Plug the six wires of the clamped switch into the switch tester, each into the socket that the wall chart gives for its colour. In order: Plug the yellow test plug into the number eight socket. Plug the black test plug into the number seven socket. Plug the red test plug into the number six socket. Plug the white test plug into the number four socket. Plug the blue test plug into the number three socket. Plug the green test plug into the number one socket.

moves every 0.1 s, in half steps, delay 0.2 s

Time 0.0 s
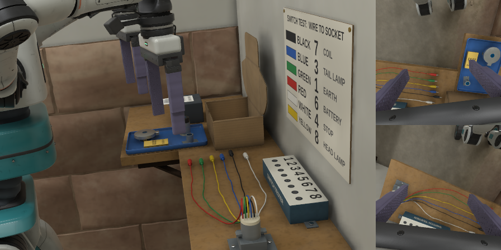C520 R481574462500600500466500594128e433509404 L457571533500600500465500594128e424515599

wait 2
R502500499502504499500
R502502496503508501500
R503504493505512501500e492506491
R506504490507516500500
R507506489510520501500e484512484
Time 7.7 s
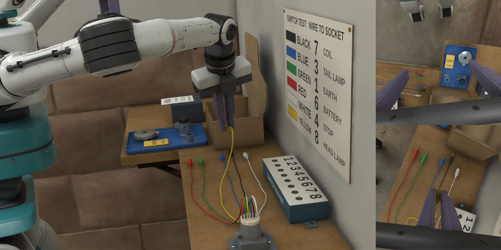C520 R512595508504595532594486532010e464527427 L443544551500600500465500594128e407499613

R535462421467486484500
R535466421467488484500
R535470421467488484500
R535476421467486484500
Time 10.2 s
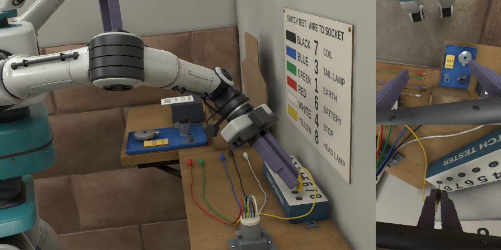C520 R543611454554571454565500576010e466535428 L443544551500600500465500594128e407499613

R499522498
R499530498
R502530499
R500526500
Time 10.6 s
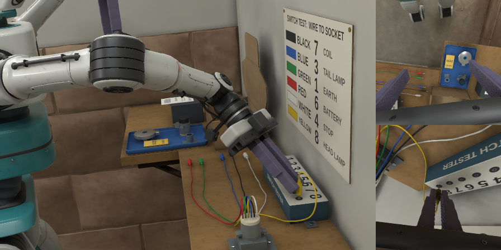C520 R543613454554570454565500576010e467536428 L443544551500600500465500594128e407499613

R500528500
hold
R500524500
R500518500
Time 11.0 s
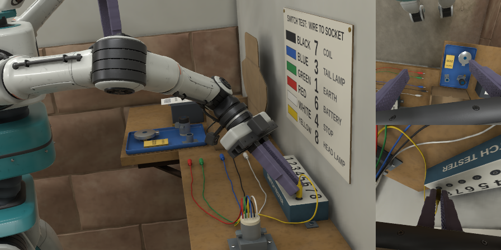C520 R543614454555569453566500575010e467537429 L443544551500600500465500594128e407499613

R500512500
R500508500
R500506500
R500504500
hold
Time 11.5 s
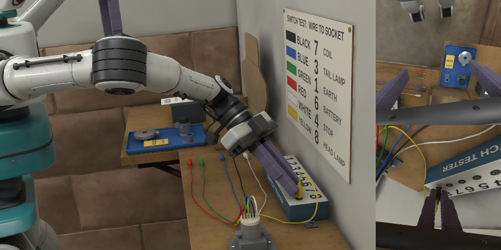C520 R543614454554570453565500576010e467536429 L443544551500600500465500594128e407499613

hold
R502510499502500503500
R503516498505500504500
R503522498506500506500
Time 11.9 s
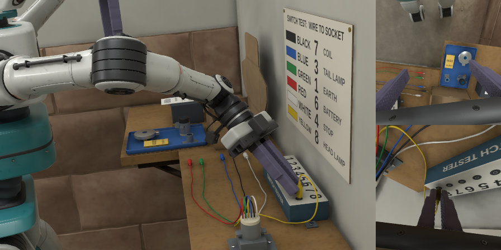C520 R543614454554570454565500576010e467536429 L443544551500600500465500594128e407499613

R504528495
hold
R504530495
hold
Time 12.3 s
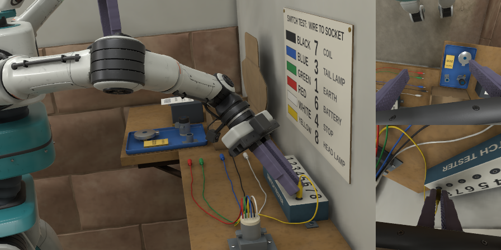C520 R543614454553571454566500575010e467536429 L442544551500600500465500594128e407499613

hold
R502518499502498503500
R500508500500498500500
R500498500
R500490500
R500480500500500500500
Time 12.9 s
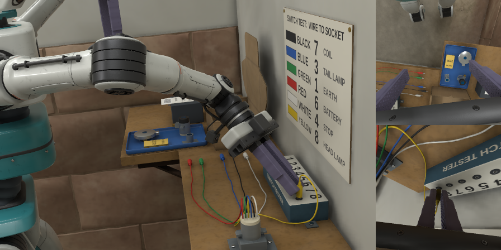C520 R543614454554570454565500576010e467536428 L443545551500600500465500594128e407499613

R500474500
R500480500
R500490500
R500496500
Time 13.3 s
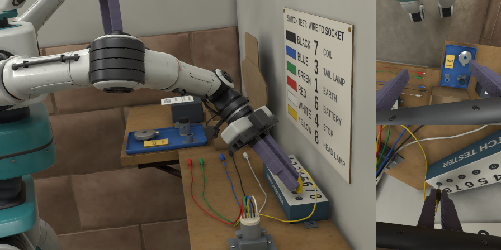C520 R543610454554571454565500576010e466535428 L443544551500600500465500594128e407499613

hold
hold
R500506500
R500512500
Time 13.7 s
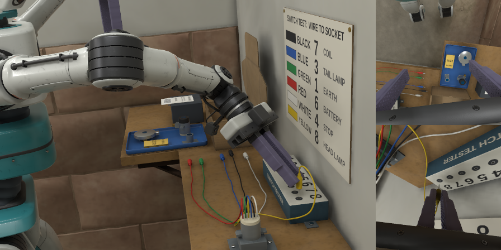C520 R543609454554571454565500576010e466534427 L443544551500600500465500594128e407499613

R500516500
R500516500
R500518500
R500520500
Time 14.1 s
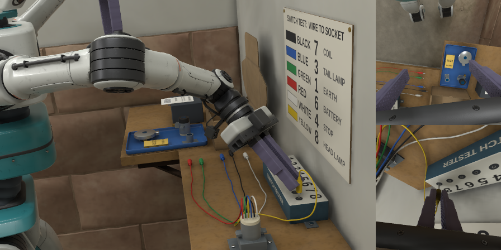C520 R543612454554571454565500576010e466535428 L443544551500600500465500594128e407499613

R500526500502500503500
R500530500503500505500
R500532500
R498536501506498506500
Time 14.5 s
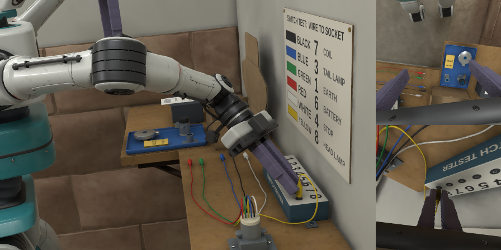C520 R543614454554570453566500575010e467537429 L443544551500600500465500594128e407499613

R500530500
R500526500
R500516500503498505500
R500506500501498502500
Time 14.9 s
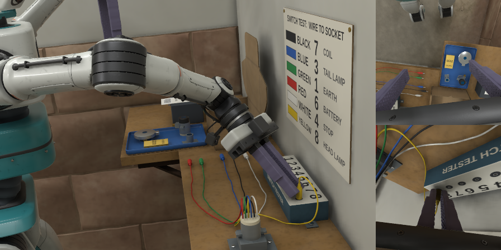C520 R543615454554570454566499576010e467537429 L443544551500600500465500594128e407499613

R500500500
R500498500501500502500
R500496500
hold
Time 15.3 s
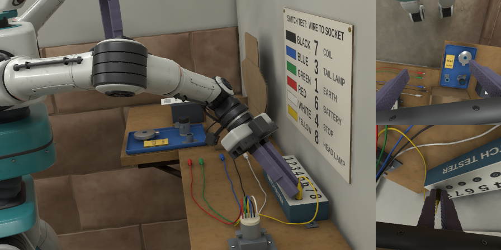C520 R543615454554571454565500576010e467537428 L443544551500600500465500594128e407499613

hold
R500496500500500500510
R500496500499500498507
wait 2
R500496500500500500500
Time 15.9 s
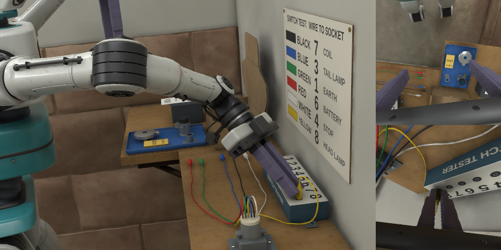C520 R543615454554571454565500576010e467537428 L443544551500600500465500594128e407499613

hold
R496498505
R487486517501500502500
R480476533509504504500e500480507
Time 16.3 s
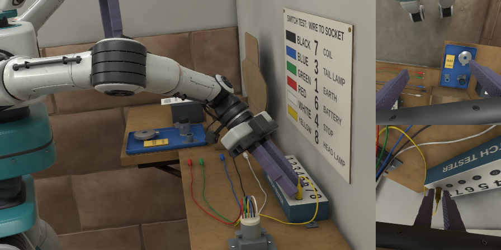C520 R543614454554571454565500576017e467537428 L443544551500600500465500594128e407499613

R474476546521510511500
R473480553528512516500
R475484556531514517500
R475490559533514516500
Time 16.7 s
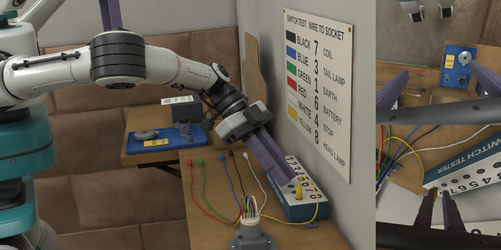C520 R538609462548578460569495573017e467533429 L443544551500600500465500594128e407500613

R476492558533514516500
R476494558532514518500
R477494560532512518500
R479496559533512516500
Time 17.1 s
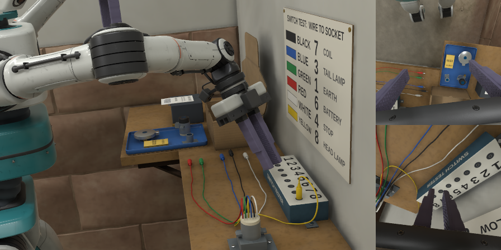C520 R533607473536590474576488564017e467533430 L443544551500600500465500594128e407499613

R481498558533514516500
R481500558531514517500
R482500560531512517500
R482502560533512516500
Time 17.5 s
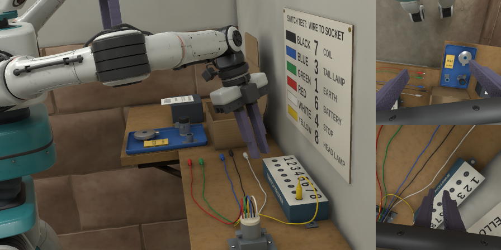C520 R528606487521598494584485552017e468534431 L443544551500600500465500594128e407499613

R481504558533514516500
R481504558533514516500e500512496
R483506557533512516500
R484508556533514516500
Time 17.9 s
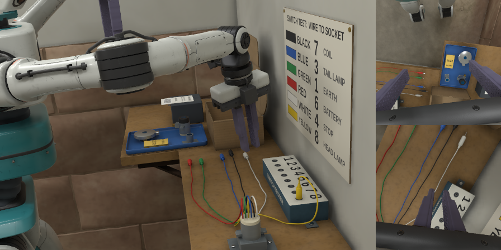C520 R524607500510598517591484539017e468537432 L443544551500600500465500594128e407500613

R484510556533514516500
R484512556533512516500
R484514556533512516500
R486518555533514516500
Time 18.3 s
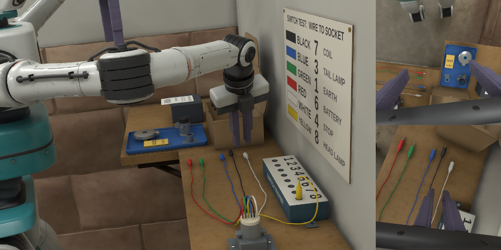C520 R520608513501592540596488526017e468542431 L443544551500600500465500594128e407499613

R487524552533514516500
R491526543530512515500
R495526531523510512500
R497518518516506507500
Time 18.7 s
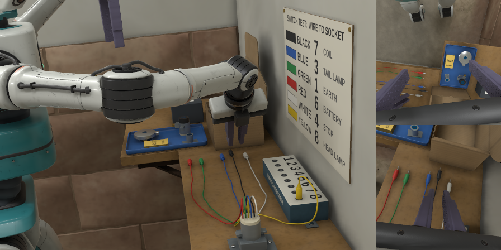C520 R517613525496579561599495513017e468550430 L443544551500600500465500594128e407499613

R498508508
R500502500
R500500500500500500500
hold
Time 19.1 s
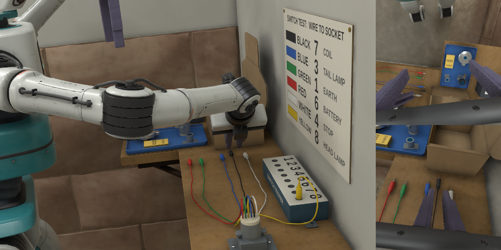C520 R516616529494571570600500508017e467556430 L443544551500600500465500594128e407499613

R499502505
R498506513
R497514527
R496524544500502500500
R495532550
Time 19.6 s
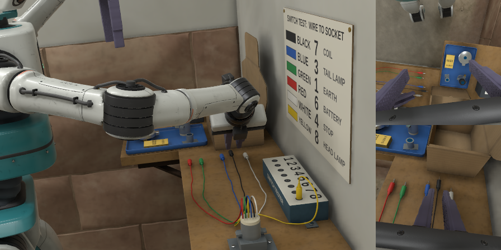C520 R516617531494571570600500508017e468557431 L443544551500600500465500594128e407499613

R496536544
R498532532
R500524519
R498516508
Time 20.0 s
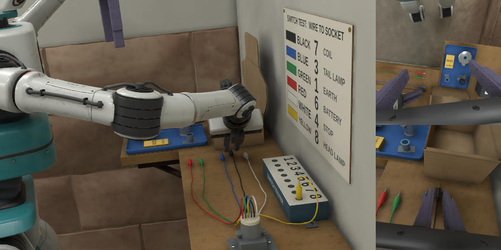C520 R515624541494571570600500508017e470560438 L443544551500600500465500594128e407499613

R499508503
hold
hold
R500500500500500500482
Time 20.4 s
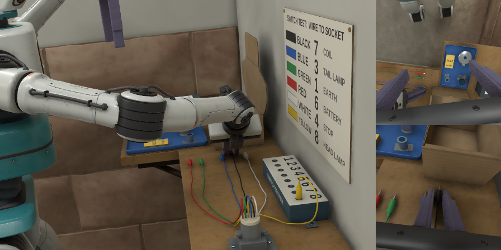C520 R515627543495571570600500508017e470562441 L443544551500600500465500594128e407499613

hold
hold
hold
hold
hold
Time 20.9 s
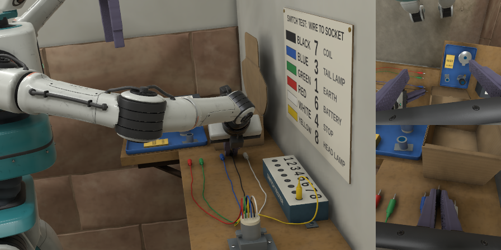C520 R515627543495571570600500508010e470562441 L443544551500600500465500594128e407499613

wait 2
R501482495e501484495
R503462489496498498500
R505440474486494492500
R509428460475490489500
R512426446469486486500
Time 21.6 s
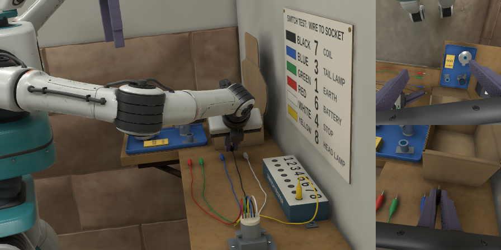C520 R515622541495573569600498509010e471559439 L443544551500600500465500594128e407499613

R514432438467486484500
R516436433467486484500
R516442430469486486500
R518446429469486486500
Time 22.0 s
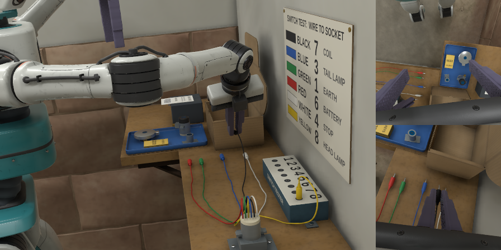C520 R519604527499588548597489521010e471541437 L443544551500600500465500594128e407499613

R519450426467486484500
R518454424467488484500e493454500
R520456423467488484500e489454497
R520458423467486484500
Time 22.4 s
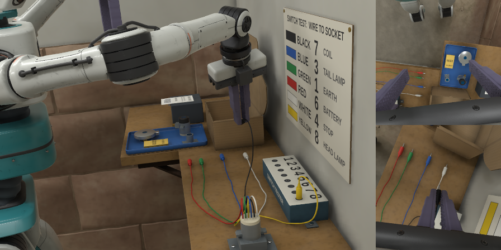C520 R522594513505596529593485532010e470534437 L443544551500600500465500594128e407499613

R520464423467486484500
R520468421467488484500
R522472419467488484500
R523478421469486486500
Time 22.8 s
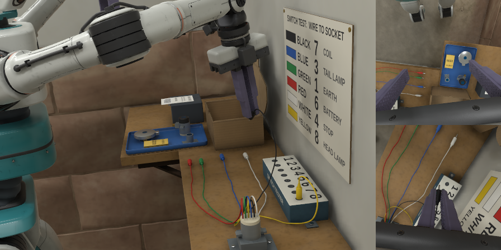C520 R527585495516599506587483546010e467526435 L443544551500600500465500594128e407499613

R523484421469486486500
R525492420469488483500
R526502422469488483500
R527520428467488484500
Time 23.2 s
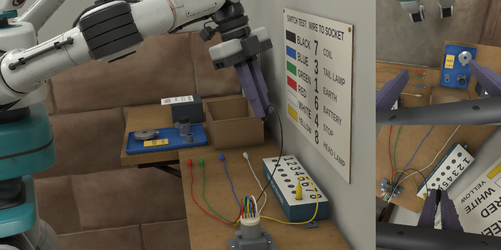C520 R532580475529594482579486559010e464523430 L443544551500600500465500594128e407499613

R529540439467488484500e495506487
R527562456469486483500
R522574475469486483500
R517584490470488485500
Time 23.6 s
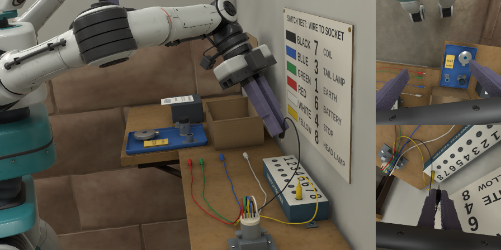C520 R538587462541585466573492568010e463524427 L443544551500600500465500594128e407499613

R514584501473488486500
R509568504485492490500
R505548501
R503524501
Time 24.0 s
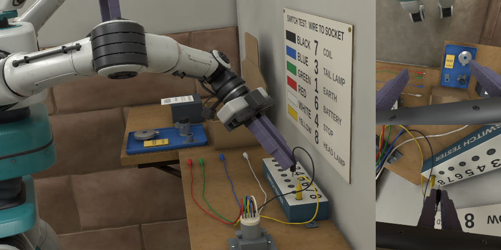C520 R542605461553571454565500576010e467530432 L443544551500600500465500594128e407499613

hold
hold
hold
R500506500
R500512500
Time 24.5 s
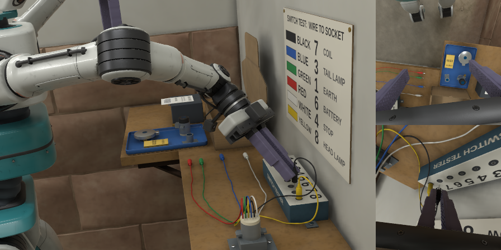C520 R542609461554570454565500576010e468533433 L443544551500600500465500594128e407499613

R500514500
R500514500
R500518500
R498520501
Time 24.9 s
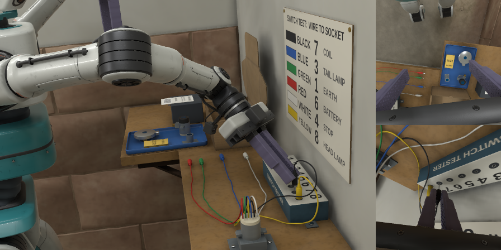C520 R542611461554570454565500576010e469534433 L443544551500600500465500594128e407499613

R498524501502500503500
R498530501503500505500
R498530501503500505500
R498534501504498507500
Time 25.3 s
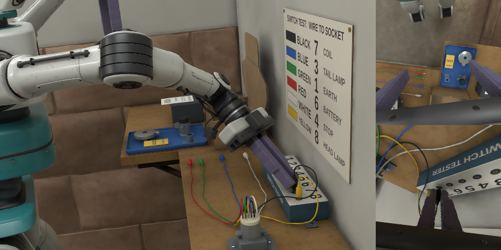C520 R542614461554570453565500576010e469535434 L443544551500600500465500594128e407499613

hold
R498524501
R498514501502498503500
R500504500501498502500
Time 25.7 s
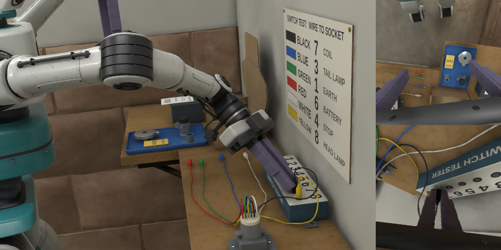C520 R542615461554570453566500576010e470536435 L443544551500600500465500594128e407499613

R500498500501500502500
R500496500
R500494500
hold
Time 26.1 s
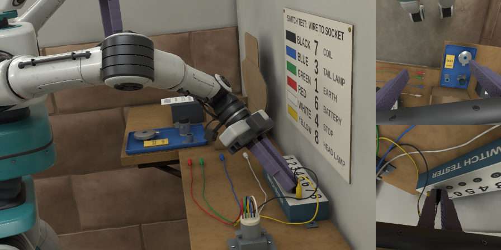C520 R542615461554570454565500576010e469536434 L443545551500600500465500594128e407499613

hold
R498494501499500498510
hold
hold
hold
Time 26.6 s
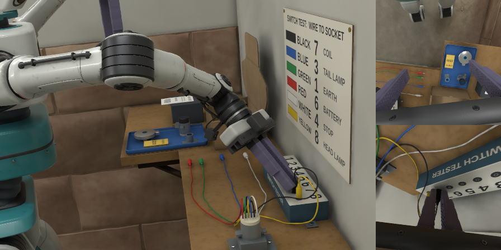C520 R542615461553571454565500576010e469536434 L443544551500600500465500594128e407499613

hold
hold
R494498506
R483486515501500502500
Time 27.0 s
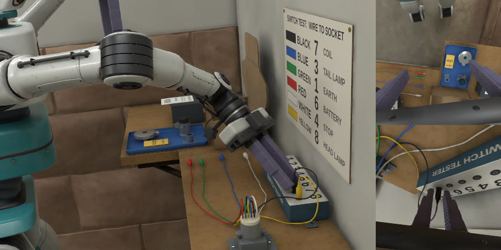C520 R542614461554570454565500576020e469535434 L443544551500600500465500594128e407499613

R471478526509504504500
R462476534522510510500
R457480542530512515500
R454484544531514517500
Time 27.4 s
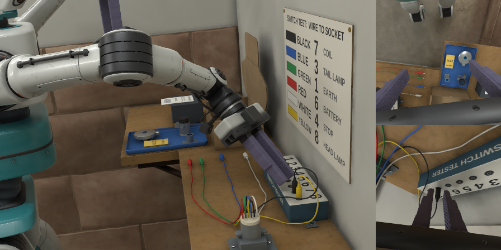C520 R538611464552572455566499575020e469534434 L443544551500600500465500594128e407499613

R455488545531514517500e492490486
R455492545534514517500e491490485
R454494544534514517500
R455494545533514516500
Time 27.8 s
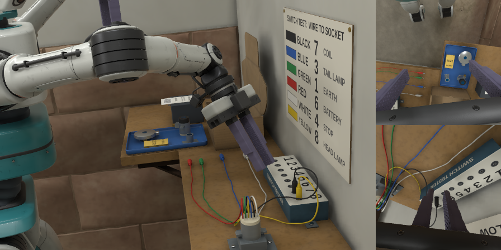C520 R529608474539587469574490567020e467532430 L443544551500600500465500594128e407499613

R457496544531514517500
R457498544531514517500
R456500543533514516500
R456500543533514516500
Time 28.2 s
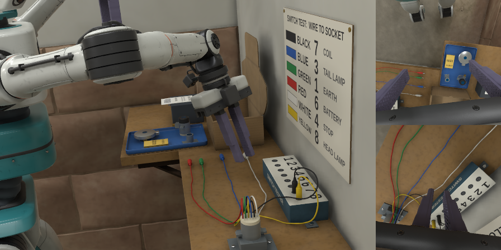C520 R518606484526596489582485555020e465532426 L443544551500600500465500594128e407499613

R457502544534514517500
R457504544534514517500
R457504544533512516500
R458506543533512516500
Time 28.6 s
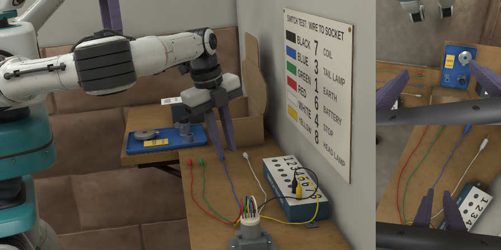C520 R509606494514598511590483541020e462535421 L443544551500600500465500594128e407499613

R458508543531514517500
R460508542531514517500
R460512542533514516500e480516475
R460516542534514517500
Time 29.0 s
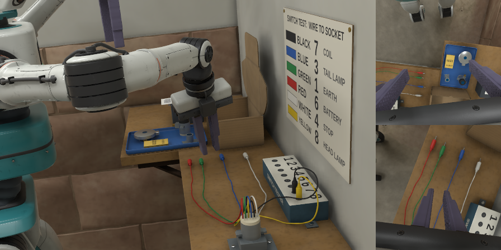C520 R499608503504594534595486527020e459539416 L443544551500600500465500594128e407499613

R464516542533512516500
R467522543533512516500
R473526537530512515500
R483528526525510511500
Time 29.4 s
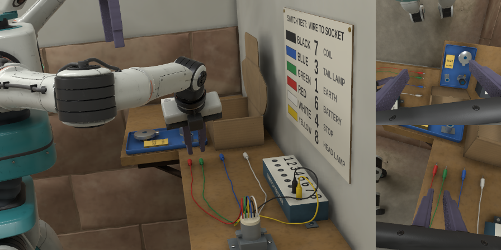C520 R491611513498583556599493514020e455544411 L443544551500600500465500594128e407500612

R493520516516508507500
R497508507507504503500
R499502503503500501500
hold
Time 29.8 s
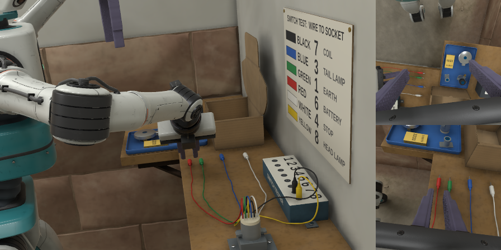C520 R486616519496571570600500505020e453549409 L443544551500600500465500594128e407500612

hold
R501504509
R498508520
R498518536
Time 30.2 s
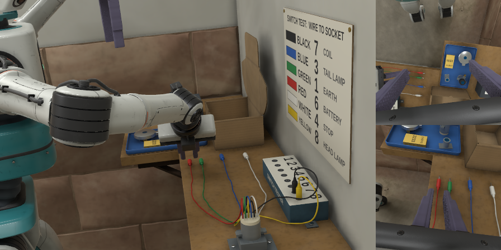C520 R486616520496571571600500505020e453550409 L443544551500600500465500594128e407500612

R498528548
R498536548
R497536539
R498530524
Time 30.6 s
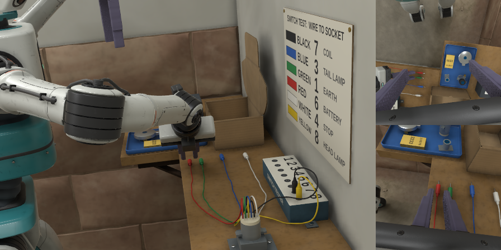C520 R486620527496571571600500506020e458551414 L443544551500600500465500594128e407500612

R499522514
hold
R498502501
hold
